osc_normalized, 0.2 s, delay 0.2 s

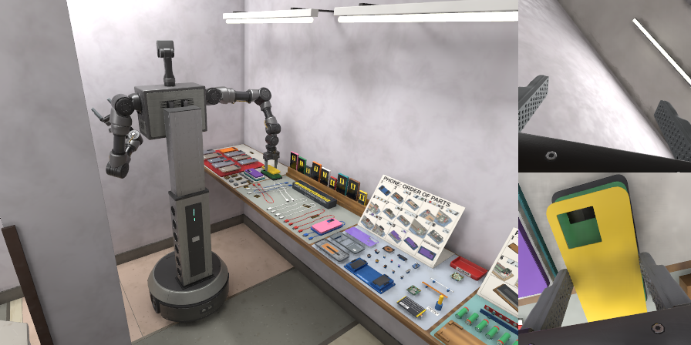R -65 -642 898, 0 0 -100, -4 -100 0, 68. L 320 329 1371, 6 55 83, -52 -69 50, 110. Base. Camera -1778 652 1790, 75 -52 -40, -56 -83 2

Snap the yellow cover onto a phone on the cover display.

[0.251, 0.137, 0.029, 0.008, 0.001, -0.256, -0.06, 0.000, 0.000, 0.000, 0.000, 0.000, 0.000, -1.00, 0.000, 0.000, 0.000]
